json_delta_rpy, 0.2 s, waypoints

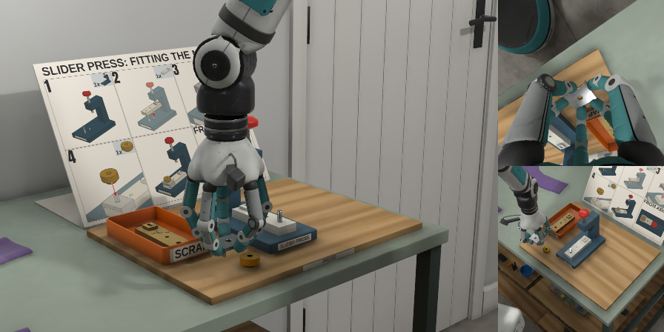R 590 65 67, 0 0 -100, 94 -35 0, 32, tips 0 -24 144, 27 -9 146, 13 20 144, -13 19 144, -28 -9 146. Base. Camera 120 996 475, 41 -87 -28, -91 -42 -1

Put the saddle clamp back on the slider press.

{"arm": {"position": {"x": -14.3, "y": -35.1, "z": 12.1}, "rotation": {"roll": -0.1, "pitch": 0.0, "yaw": -0.5}, "grip": 0.11, "thumb": {"thumb_x": 0.0, "thumb_y": 4.7, "thumb_z": -2.0}, "index": {"index_x": -15.0, "index_y": 4.0, "index_z": -7.0}, "middle": {"middle_x": -3.1, "middle_y": -7.8, "middle_z": -3.9}, "ring": {"ring_x": 2.1, "ring_y": -8.9, "ring_z": -4.0}, "little": {"little_x": 13.9, "little_y": 5.0, "little_z": -6.7}}}
